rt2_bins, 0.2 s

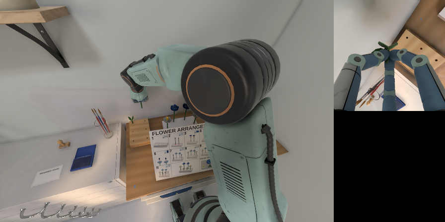R 582 193 1075, 48 -1 -88, -88 3 -48, 0, tips 0 -9 146, 7 4 146, -6 4 146. Base. Camera 51 187 1509, 66 -20 -72, -28 -96 0

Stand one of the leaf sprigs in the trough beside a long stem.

0 118 116 159 129 129 125 255 128 128 128 128 128 128 128 128 128 128 128 128
